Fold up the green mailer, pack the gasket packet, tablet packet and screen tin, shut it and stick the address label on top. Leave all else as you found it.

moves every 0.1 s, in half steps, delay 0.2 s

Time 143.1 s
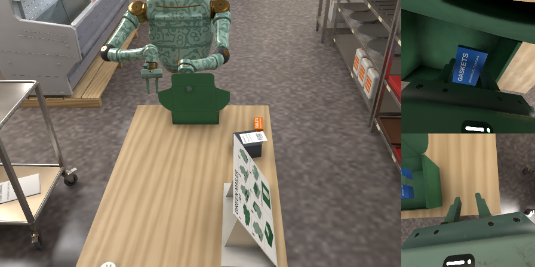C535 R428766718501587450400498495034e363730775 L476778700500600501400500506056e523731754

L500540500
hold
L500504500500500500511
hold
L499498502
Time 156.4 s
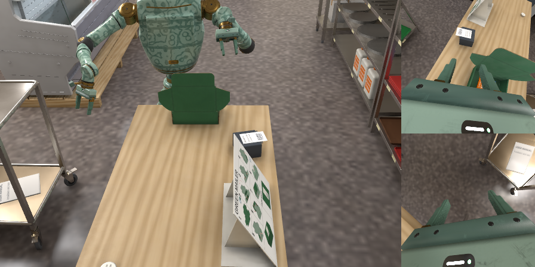C535 R337774689473591467422500563089e331718778 L531708708511567426401500485054e559727779

B503452548
B503449551
B504446554
B504443557
B505441559
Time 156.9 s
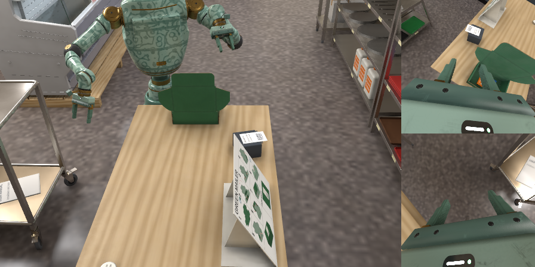C535 R341774667479591463412500548089e320718754 L528708720524567430406500467054e544727795

B505440560
B505439561
B505439562
B505438562
B505438562
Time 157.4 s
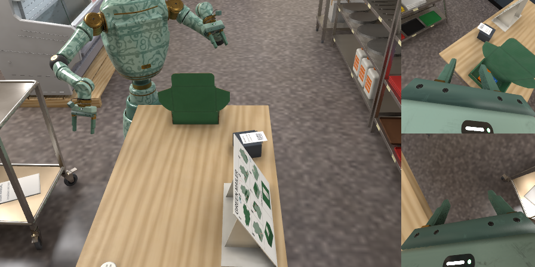C535 R351774640488591459404500527089e310718721 L521708735540567437415500447054e520727811

B505438562
B505439561
B505441560
B504443558
B504444556
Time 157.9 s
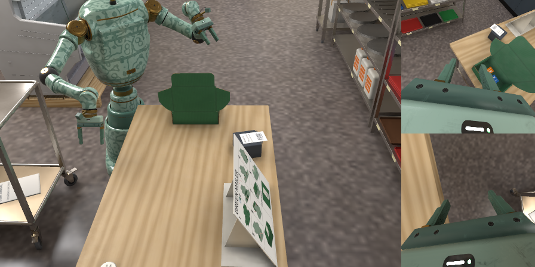C535 R367774616498591458400500504089e309718685 L511708748553567448430500428054e492727821

B504447553
B504450550
B503452547
B503456544
B503460541
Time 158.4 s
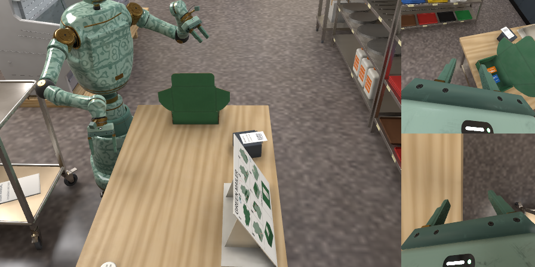C535 R385774599507591458401500484089e315718654 L500708757563567460446500416054e465727825

B502464537
B502468532
B502472527
B501477523
B500482518
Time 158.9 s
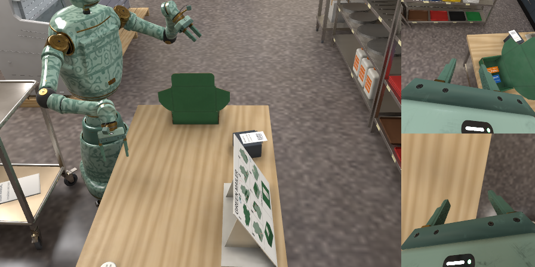C535 R400774589513591460405500470089e323718633 L491708762568567469458500409054e447727825

B500487513
B500492508
B501496504
B502496501
B504490501
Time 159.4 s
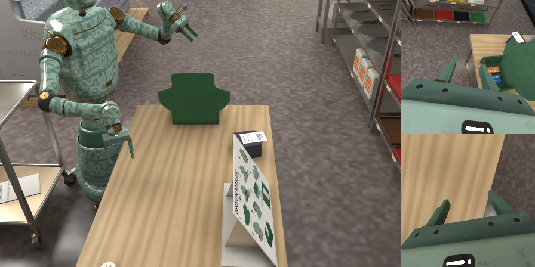C535 R406774586515591460406500465089e327718624 L487708763569567473463500407054e438727823

B506483502
B509476503
B512469504
B515462506
B517456507
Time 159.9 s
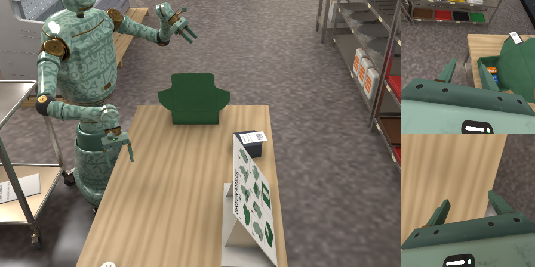C535 R406774578515591460407500464089e328718617 L487708755569567473464500407054e437727816

B519451507
B521446507
B523442508
B524439509
B525436509
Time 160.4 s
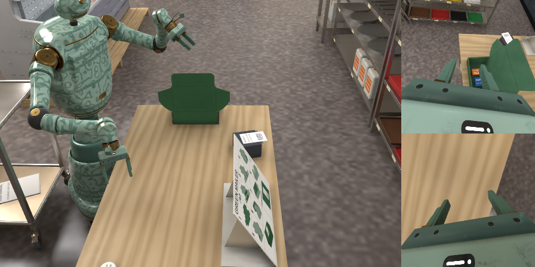C535 R409774552516591461408500462089e329718590 L484708731570567475467500406054e434727793

B526435509
R498500499 B526434510
B526434510
B525435509
B525436509
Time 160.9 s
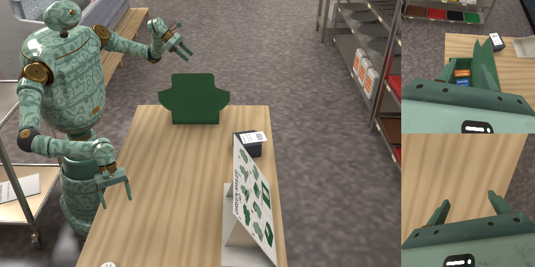C535 R413774517517591462409500458089e332718553 L482708699571567478470500405054e429727759

B524438509
B523442508
B521446507
B519451507
B517456507
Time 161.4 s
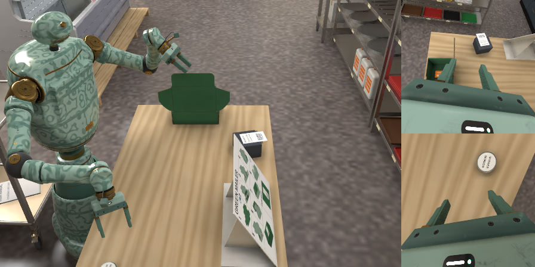C535 R418774483519591462410500455089e336718517 L481708668572567480473500404054e426727726

B515462505
B512468504
B510475504
B507482503
B504489501
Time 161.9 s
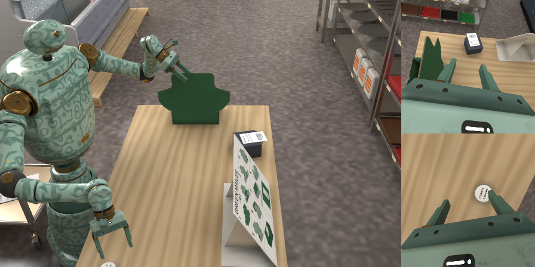C535 R422774463519591463411500453089e339718492 L481708648572567481475500403054e425727704

hold
hold
hold
hold
hold
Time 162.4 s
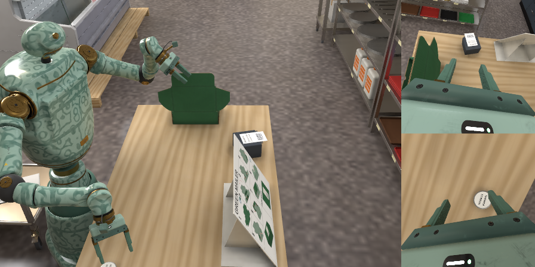C535 R423774459520591463412500453089e340718487 L481708645572567482476500403054e425727698

R478518499500502500500
R460534497500504500500
R452542495500504500500
R454540496501504498500
R471524497
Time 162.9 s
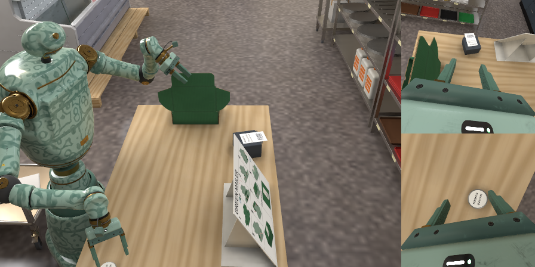C535 R417779459519591462411500455089e337719486 L481708645572567482476500403054e425727698

R490506501500502500500
hold
hold
hold
hold
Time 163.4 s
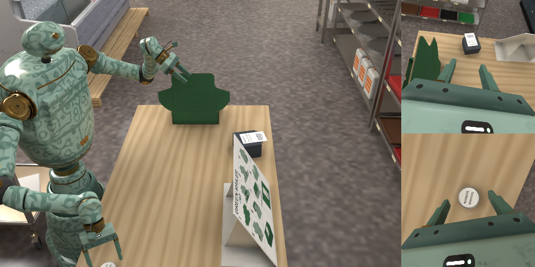C535 R412783458518591462410500457089e331719486 L481708645572567482476500403054e425727698

R499498497
hold
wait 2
R500522500
R498544499
R498540499
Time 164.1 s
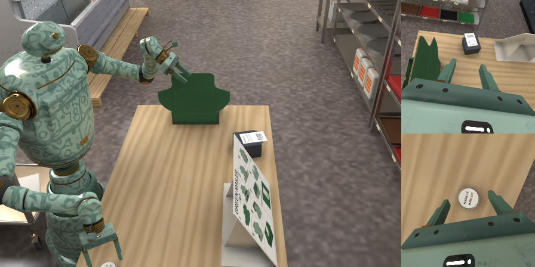C535 R412784458519591462410500457089e332719486 L481708645572567482476500403054e425727698

R499524502
R499510502
hold
hold
R500498500500500500460
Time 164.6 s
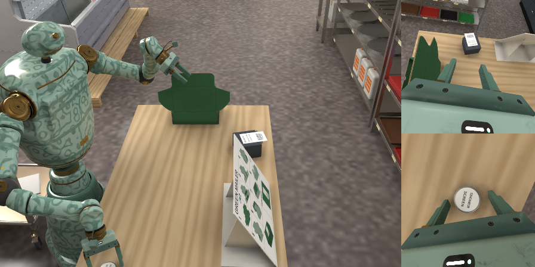C535 R412791458518591462410500457089e333722487 L481708645572567482476500403054e425727698

R500498500500500500460
R500498500500500500460
hold
R500492500
R499460502
R497432501
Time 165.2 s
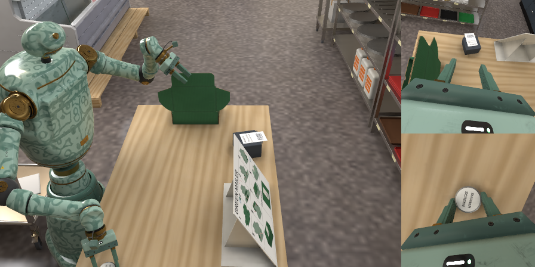C535 R412791458518591462410500457057e333722487 L481708645572567482476500403054e425727698

R498448499
R500480500
hold
hold
hold
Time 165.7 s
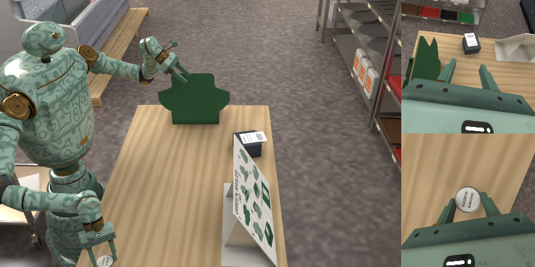C535 R412781458518591462410500457057e331719485 L481708645572567482476500403054e425727698

B499502500
B498506499
B497510498
B495514498
B493519497
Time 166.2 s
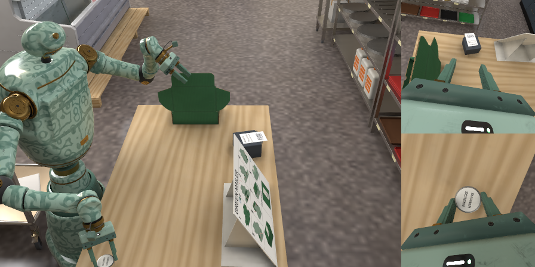C535 R412782459518591462410500457057e331719487 L481708646572567482475500403054e425727700

B491523496
B490527495
B489531495
R499498502 B488534494
B487537494
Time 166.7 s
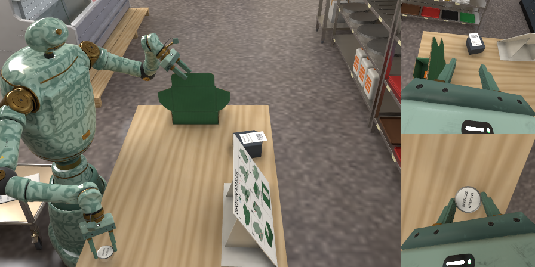C535 R410781469518591462409500458057e329719498 L481708656572567481474500403054e426727710

B486541493
B484544493
B483546493
B483548492
B483550491
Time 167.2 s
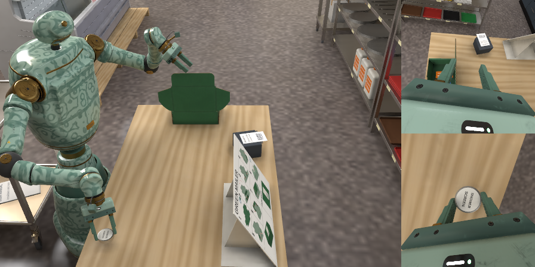C535 R406782490517591461408500460057e326718520 L482708674571567479472500404054e428727730

B482552491
B481553491
B481553491
B481554491
B481555491
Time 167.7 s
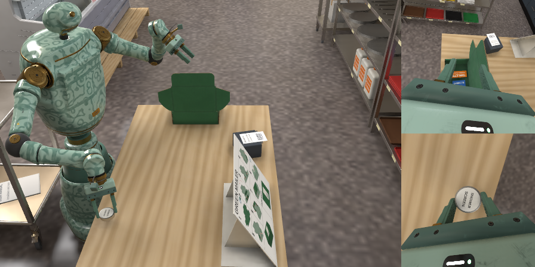C535 R402781517515591461407500463057e323718550 L484709699571567477469500405054e432727756

B481554491
B481553491
B481552492
B482551492
B482550492
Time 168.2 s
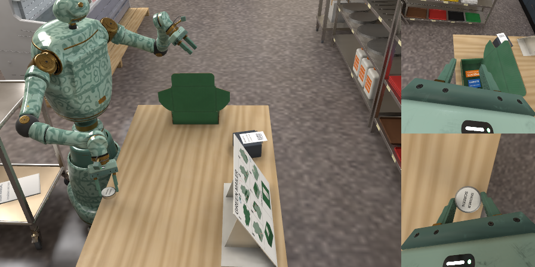C535 R398781545514591460406500466057e321718581 L487708725570567474465500406054e436727783

B483548492
B484546492
B485543493
B486540493
B487537494
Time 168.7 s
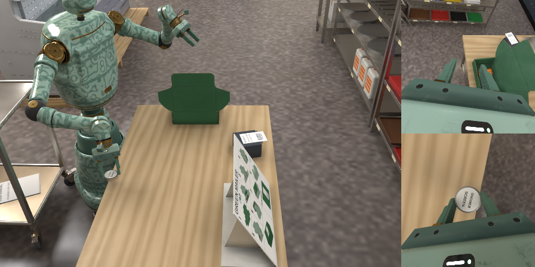C535 R396781572513591460405500469057e320718610 L490708748569567472463500407054e441727808

B488534494
B489530495
B490526496
B492523496
B493518497
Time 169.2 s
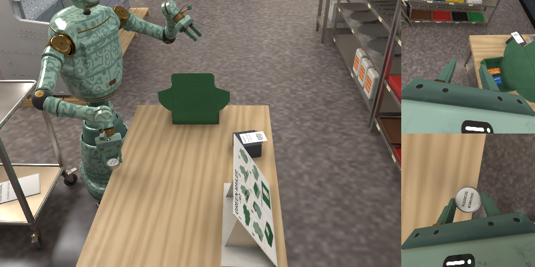C535 R395781591512591459404500471057e319718631 L493708765568567470461500408054e445727826

B495514498
B497510498
B498505499
B499503499
B501505495
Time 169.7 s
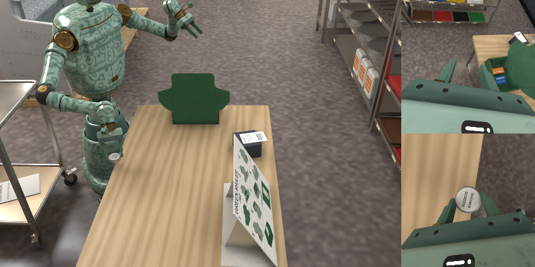C535 R394781600512591459404500472057e319718641 L494708773568567470459500409054e448727835

B503511489
B504518484
B505524478
B507530472
B508536466
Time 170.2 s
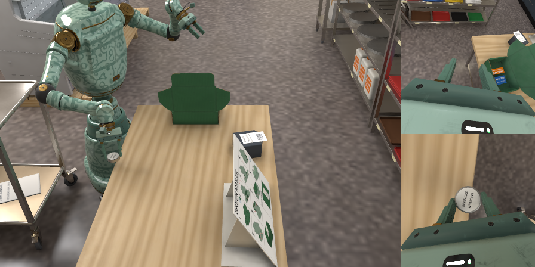C535 R392782602510591459403500475057e318718645 L497708772567567468457500410054e453727836

B510541461
B511546457
B512551453
B514555448
B515559444
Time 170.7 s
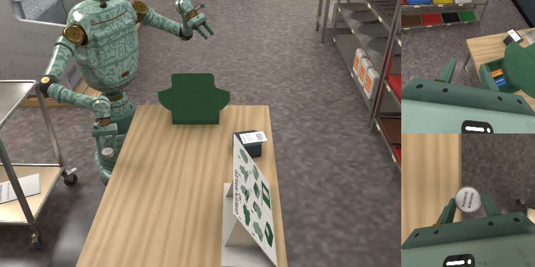C535 R383781612505591458401500488057e316718664 L510708766562567459445500416054e474727835

B516563441
B517565439
B518567437
B518569436
B518570434
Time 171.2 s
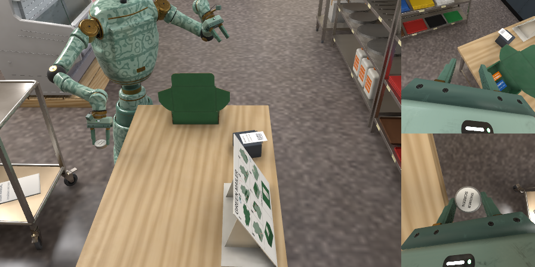C535 R372781629496591458400500510057e317718695 L529708753552567447429500430054e508727828

B519571434
B519570434
B518569434
B517568436
B517567438
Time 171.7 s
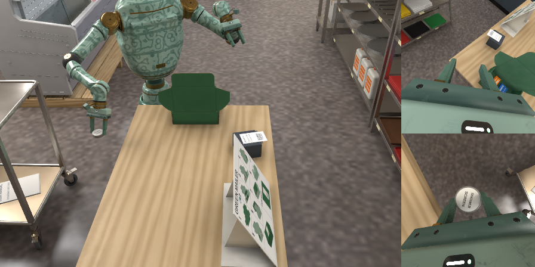C535 R364781652486591460406500534057e327718729 L546708733537567435414500450054e545727810

B517565440
B516561443
B515558446
B513554449
B512549453
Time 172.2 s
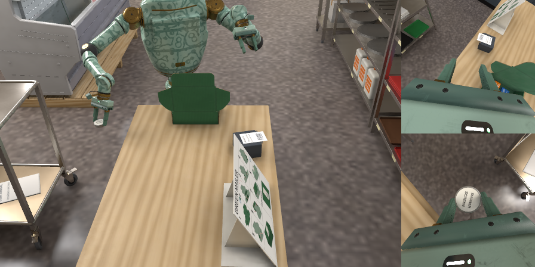C535 R362781674477591465416500555057e344718757 L558709711521567429404500471054e575727786

B511545458
B509540464
B508534469
B506528474
B505521479
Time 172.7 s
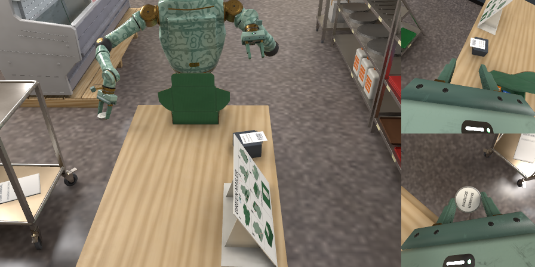C535 R363781690471591469427500568057e360718776 L563709693509567426401500488054e592727765

B504515485
B502509492
hold
hold
hold
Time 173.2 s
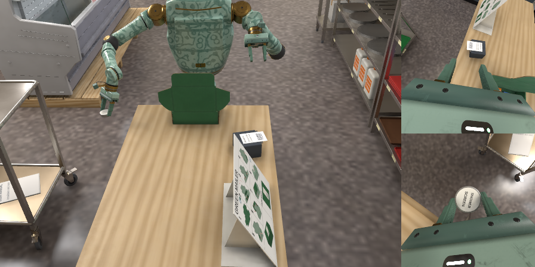C535 R365781697469591471432500573057e367718782 L564709686504567426400500495054e598727755

hold
hold
hold
hold
R555490502500490500500
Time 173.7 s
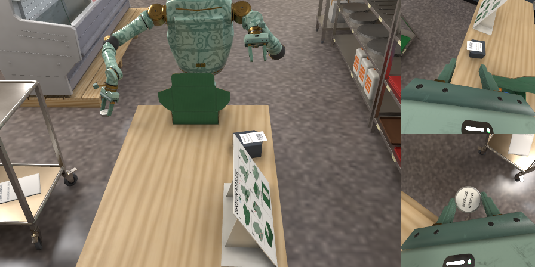C535 R365781697469591471432500573057e367718782 L564708686504567426400500495054e598727755

R608478501500478500500
R631474502500474500500
R631474502500474500500
R632476500500474500500
R630476499500474500500
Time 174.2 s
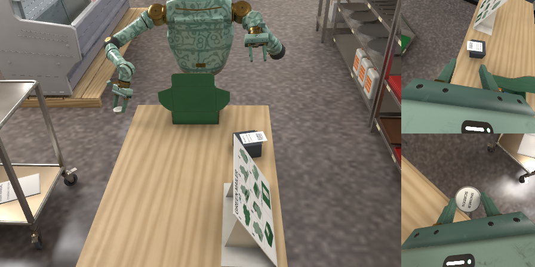C535 R387777697474590467422500562057e368720780 L564708686504567426400500495054e598727755

R629476501500474500500
R631476502501474498500
R631476502501474498500
R631476502500474500500e556510444
R628478503500474500500
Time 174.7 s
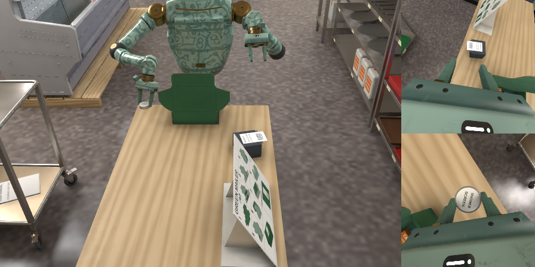C535 R422771697483591461409500541057e378725770 L564708686504567426400500495054e598727755

R628480503500474500500
R631484502500474500500
R632490503500474500500
R631496502500474500500
R621498503498476499500
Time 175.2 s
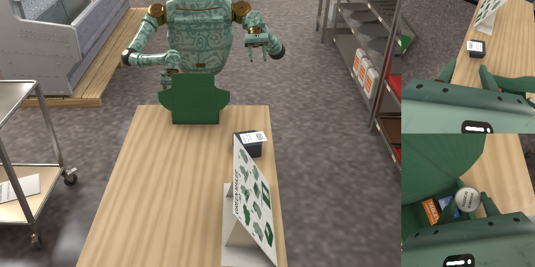C535 R457766697492591459402499518057e396728755 L564708686504567426400500495054e598727755

R575498502499484497500
R524498502
hold
R497498501
R500504500
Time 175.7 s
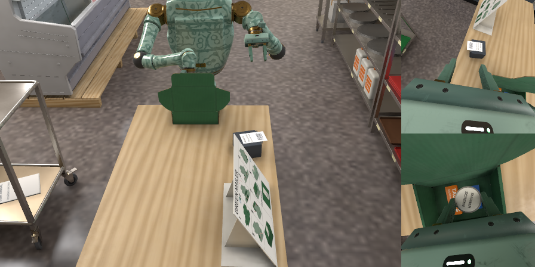C535 R478766698498591458400500504057e413730748 L564708686504567426400500495054e598727755

R495532504500506500500
R489560507500510500500
R491574504
R496574500
R499556497
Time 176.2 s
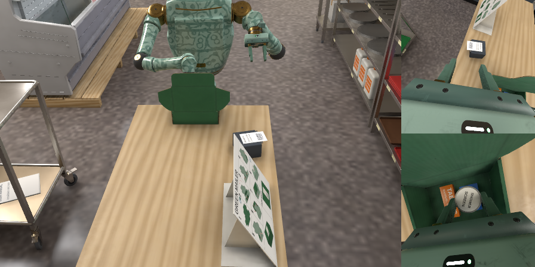C535 R477775698497591458400500508057e413733750 L564708686504567426400500495054e598727755

R500534500
R501516503
R499504502500500500511
R500498500
hold
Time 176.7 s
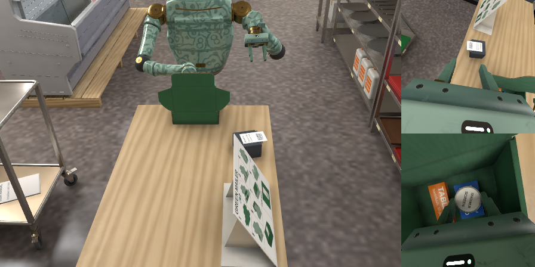C535 R476786698497591458400500508057e414738754 L564708686504567426400500495054e598727755

hold
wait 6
R501460505 L477522491500530500496
R501422510 L456546481502562501500
R501408510 L449554477501574503500e464558523
R496410507498496499482 L449554480498574503500e463546516
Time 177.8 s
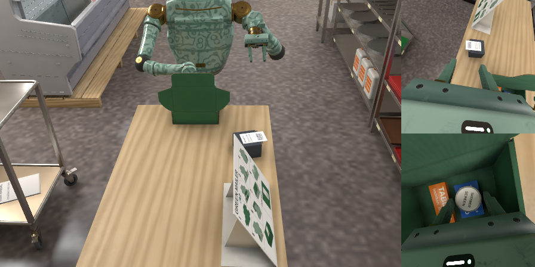C535 R476783698497591458400500508068e413737753 L562710685497567426400500504050e597730756

R467420497494470494500 L448554481499574502500e466532506
R435432488491444488500 L449554484499574502500e469516494
R419438485488430484500 L448552486499574502500e469502482
R419438485487426483500 L452552486499572502500e469490470
R420434486484428484500 L457554486499572502500e468478460
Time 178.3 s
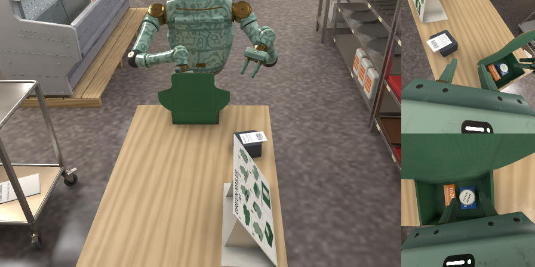C535 R470760698510589455401505487050e401729753 L548726679448566446426497567050e588740759

R419434488484428484500 L459554487499574502500e464464451
R418436487485428482500 L459554490500572500500e455450442
R419440485485428482500 L464550491500566500500
R429460475485428482500 L478532494500542500500
R445484463485430482500
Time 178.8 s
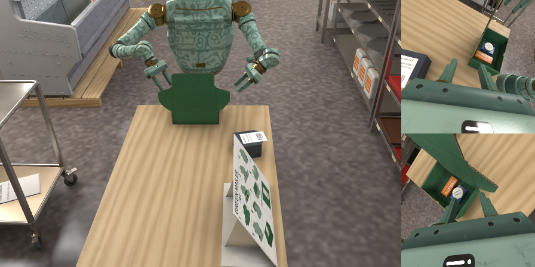C535 R448743695552578466433512426050e377721768 L536740676424565492487496599050e578733747

R465508457487438486500
R479526453488448488500
R486534452489456491500
R492524470493472496500
hold
